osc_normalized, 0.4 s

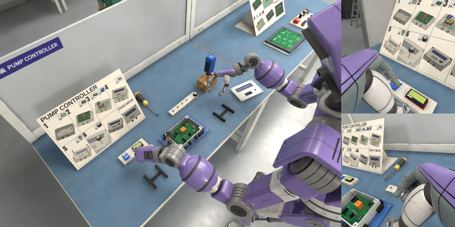R 483 -149 161, -6 70 -71, 100 9 0, 40, tips 15 19 124, 21 74 125, 4 74 125, -12 75 122. L 602 281 97, 47 -36 -81, -70 -71 -9, 21, tips 15 -22 125, 15 -72 125, 7 -44 74, -10 -40 67. Base. Camera 214 596 1006, 35 -48 -80, -82 -57 -2

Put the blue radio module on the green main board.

[0.000, 0.000, 0.000, 0.000, 0.000, 0.000, 0.16, 0.000, 0.000, 0.000, 0.000, 0.000, 0.000, 0.000, 0.000, 0.000, 0.000, 0.000, 0.000, 0.111, 0.251, -0.061, -0.149, -0.129, 0.647, 0.57, 0.000, 0.000, 0.000, 0.000, 0.000, 0.000, 0.000, 0.000, 0.000, 0.000, 0.000, 0.000, 0.000, 0.000, 0.000]
